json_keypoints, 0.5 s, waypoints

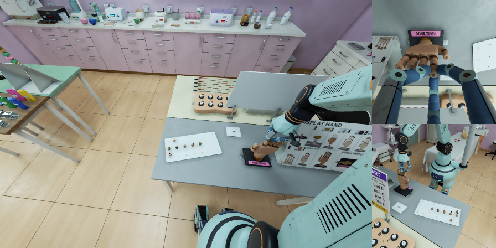R 377 -165 244, 1 -1 -100, 52 85 0, 12, tips 0 -15 146, 12 6 146, -12 6 146. Base. Camera 45 216 763, 59 5 -81, 9 -100 0
{"arm": {"points": [375.9, -164.2, 364.2, 369.1, -178.7, 244.2, 385.8, -151.2, 244.2], "thumb": [0.0, -14.8, 146.1], "index": [12.4, 6.3, 146.3], "middle": [-12.0, 6.5, 146.4]}, "base": [0.0, 0.0, 0.000]}

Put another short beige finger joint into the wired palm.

{"arm": {"points": [375.8, -164.1, 362.1, 365.2, -184.8, 242.1, 389.4, -145.0, 242.1], "thumb": [0.0, -22.7, 146.4], "index": [19.1, 11.1, 146.7], "middle": [-19.5, 10.5, 146.8]}, "base": [-0.1, 0.1, 0.000]}
